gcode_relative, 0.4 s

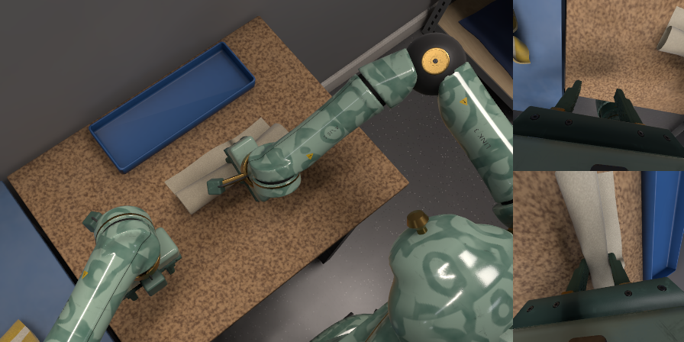R 545 3 31, 42 0 -91, 91 2 42, 36. L 441 257 133, -8 0 -100, 2 -100 0, 61. Base. Camera 232 274 1138, 24 -25 -94, -59 -81 6

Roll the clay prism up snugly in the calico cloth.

T1 G91 G1 X2.9 Y-0.8 Z2.1 A-0.3 B8.8 C-0.4 S28.4
